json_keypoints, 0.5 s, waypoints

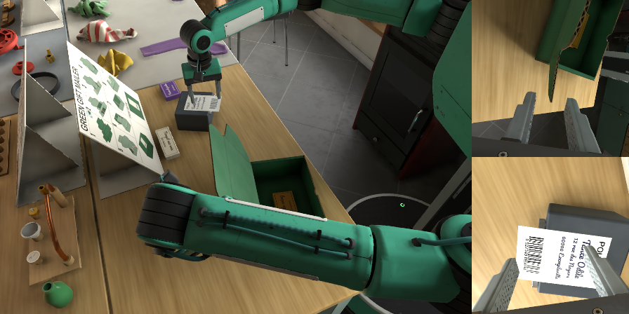R 736 -354 113, -2 0 -100, 100 6 -2, 72. L 718 193 237, -43 -25 -87, -87 -15 47, 32. Base. Camera 740 478 798, -7 -64 -77, -99 15 -3
{"right": {"points": [738.1, -354.0, 233.2, 689.7, -356.6, 114.1, 781.9, -350.7, 112.4]}, "left": {"points": [769.3, 223.4, 340.5, 695.0, 189.1, 248.9, 740.3, 197.2, 224.1]}, "base": [0.0, 0.0, 0.000]}

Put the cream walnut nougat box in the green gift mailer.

{"right": {"points": [762.3, -372.4, 229.4, 714.8, -375.8, 109.9, 807.1, -370.0, 109.0]}, "left": {"points": [769.3, 223.7, 340.4, 695.0, 189.4, 248.8, 740.2, 197.5, 224.0]}}
